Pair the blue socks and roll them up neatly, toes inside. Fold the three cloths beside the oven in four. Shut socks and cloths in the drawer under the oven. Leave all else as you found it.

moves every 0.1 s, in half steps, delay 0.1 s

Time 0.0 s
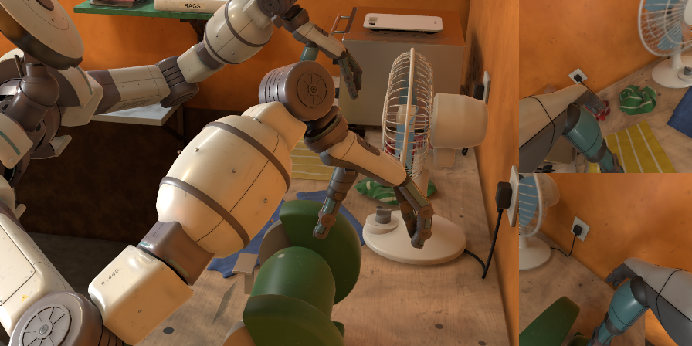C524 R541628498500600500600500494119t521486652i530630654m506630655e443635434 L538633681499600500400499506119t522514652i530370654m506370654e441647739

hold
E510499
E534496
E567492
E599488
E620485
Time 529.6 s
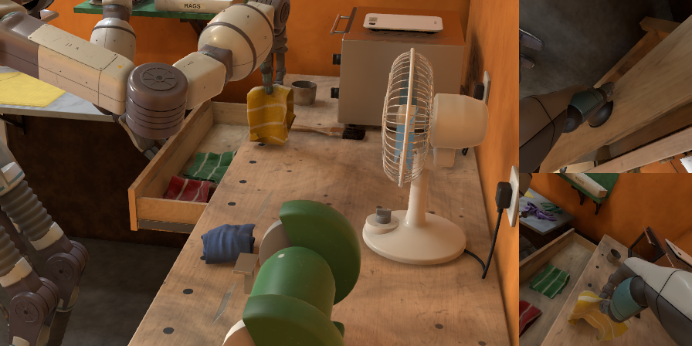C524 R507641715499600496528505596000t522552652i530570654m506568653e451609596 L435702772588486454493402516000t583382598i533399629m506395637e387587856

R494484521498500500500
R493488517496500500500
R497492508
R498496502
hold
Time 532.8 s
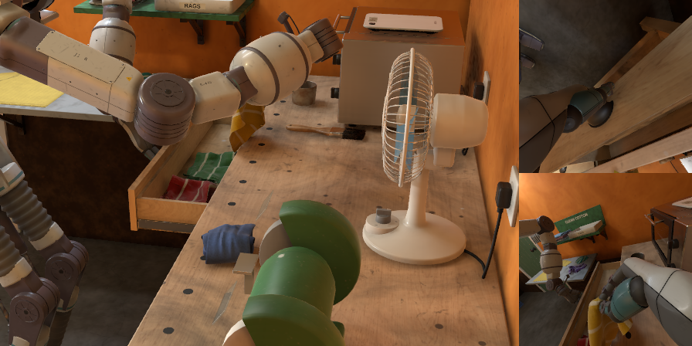C524 R498636716423562515524505597000t522551652i530569654m506568653e451622611 L435702772588486454493402517000t583382598i533399630m507395637e387587856

R493500493508500525500
R494502495506500526500
R494500497506500524500
R494502497506500522500 Lm499501500
R494500495506500518500
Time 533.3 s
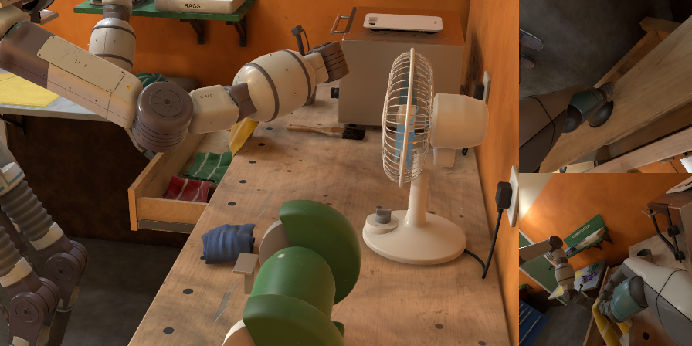C524 R496636714411542519523504597000t522551652i530569654m506568653e449628615 L435702772588486454493402517000t583382598i533399630m507395637e387587856

R496500494503500516500
R496500496503500514500
R496500498503500512500
R496500498503500508500
hold
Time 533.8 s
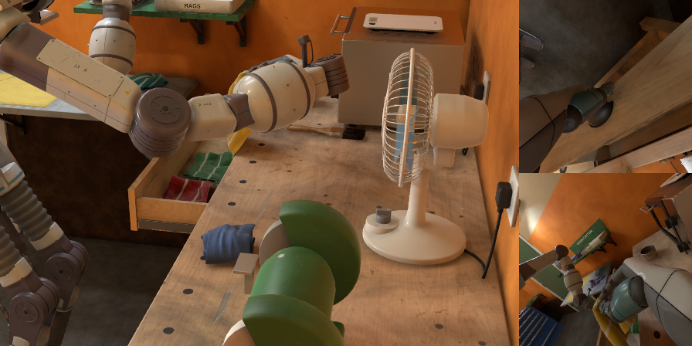C524 R495635714407531520522504597000t522551652i530569654m506568653e447631616 L435702772588486454493402516000t583382598i533399630m507395638e387587856

hold
Lm500501499
Li499508498
hold
hold
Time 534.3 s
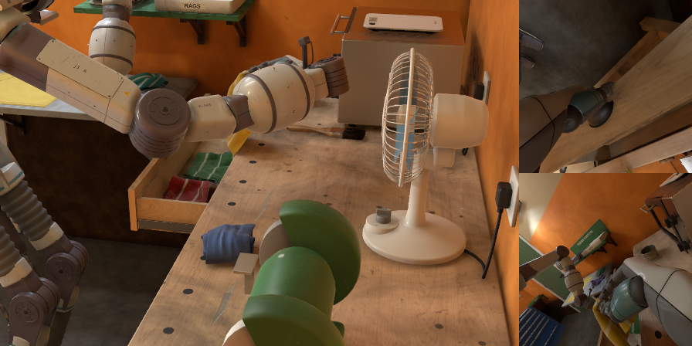C524 R495635714407531520522503597000t522551652i530569654m506568653e447631616 L435702772588486454493402516000t583382598i533399630m507395637e387587856

Lm500501500
hold
hold
hold
R500494498 L498500500i500507498
R500490498 L498506500
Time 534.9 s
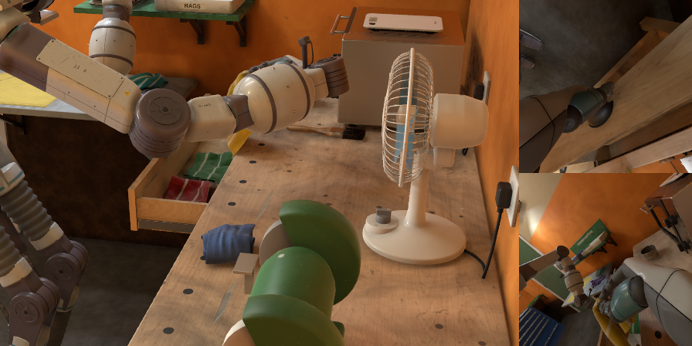C524 R495635714407531520522504597000t522551652i530569654m506568653e447631616 L436702772587486454493402516000t583382598i533400629m507395638e387587856

R502490498e504488496 L498510500
R502490498 L498514500i500505499
R504486498 L498518500i500502500
R504486500 L496522500i500499500m500499500
R504484498498504498500 L494520503i500498500
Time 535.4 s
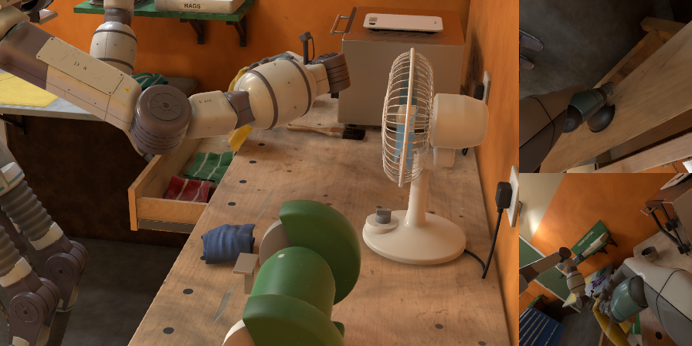C524 R496632713407531520522503597000t522551652i530569654m506568653e448628616 L435706771587486454493402516000t583382598i533406629m507396637e389591855

R504484496496510496500 L490518505i500497501
R505480494492516495500 L484514505i500496501
R505480494489520493500 L478510504i500496501
R505480494489520493500 L474506506
R507480493489522493500 L472500506
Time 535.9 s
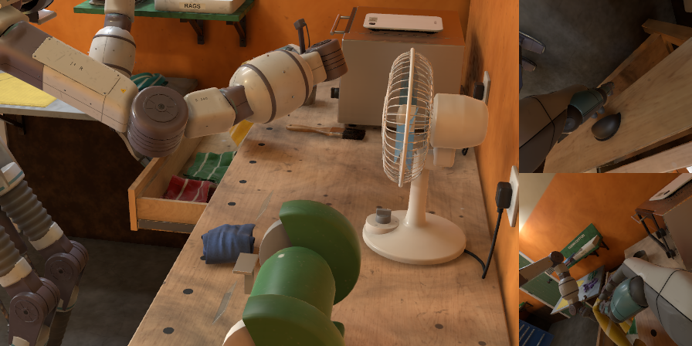C524 R498627712412537530536510593000t522551652i530569654m506568653e447627606 L431709773587486453493402516000t583382598i533400630m507395637e390593854

R509478493489524491500 L473494508i500499500
R509478493489524491500 L475488508500500498500
R509478493489524491500 L479478508498500496500
R511480493487524491500e494474452 L483470508498500496500
R513480493487526491500e494470452 L489464507498502496500
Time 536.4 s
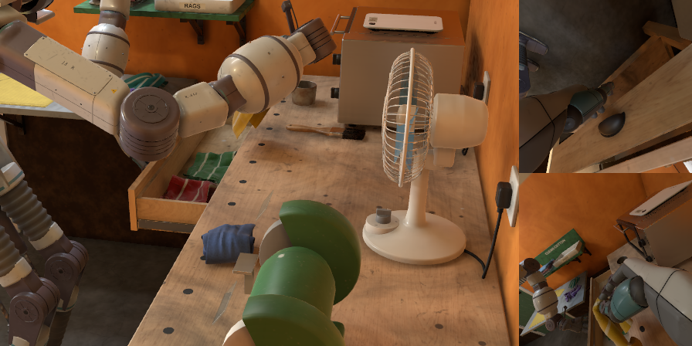C524 R501622711424548544557515581000t522551652i530569654m506568653e445622594 L424705775587484454491402517000t583382598i533399630m507395637e387590856

R515480493487526491500 L492460505497502494500
R515482493487526489500 L497458506497502494500
R518482494487526489500 L496456504496502494500
R518484494487528489500 L499454506496502494500
R518486494487528491500 L499454506497502494500
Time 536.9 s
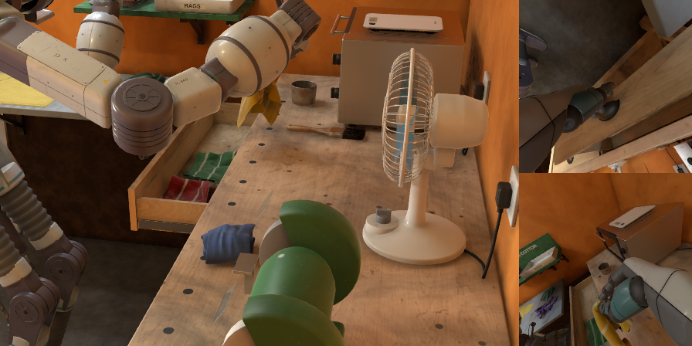C524 R507618710442561554576518562000t522551652i530569654m506568653e443614583 L423693777586479453487403520000t583382598i533399630m507395637e381580858

R520486494487526491500 L498452504497502492500
R520488496485526489500 L501450506495502492500
R520488496485526489500e502454478 L503448506495502492500
R520490496487526489500 L504448504497502494500
R520492496487526491500 L504448504497502492500
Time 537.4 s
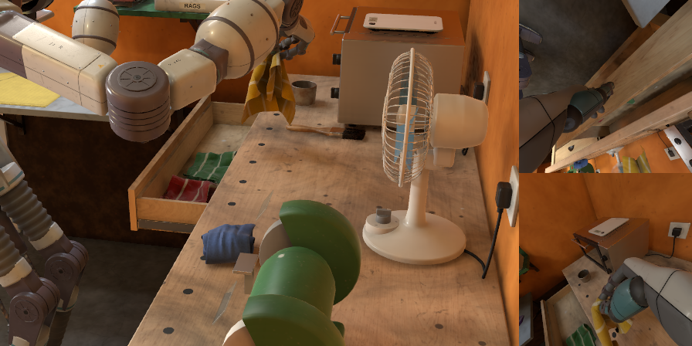C524 R513615709462572557590517539000t522551652i530569654m506568653e444603577 L423679778584473452482404523000t583382598i533399630m507395637e374568858

R520492496487526491500 L506450503495502492500
R518494496487524491500 L514454503495502492500
R518494498487524491500 L522456500496502494500
R518496498487524491500 L530462495497502494500
R518496500487522491500 L536468493
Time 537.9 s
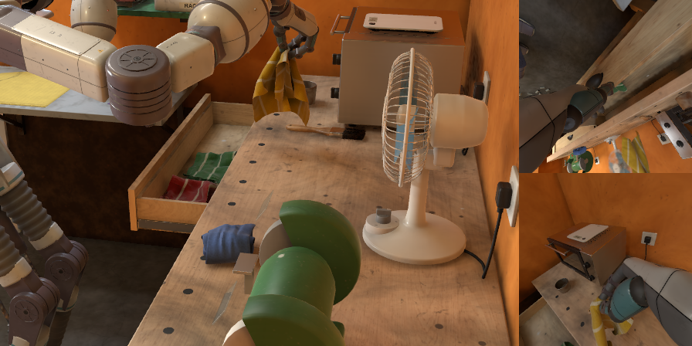C524 R519614708481581555598513515000t521551652i530569654m506568653e445596577 L427666778581467452477406526000t583382598i533399630m507395637e369558858

R518498498487520491500 L542474492
R518498498489520491500 L547478492
R514498499489518493500e511476511 L549480490
R512500501490516495500e511476513 L547484490
R512498501492516495500 L543488490
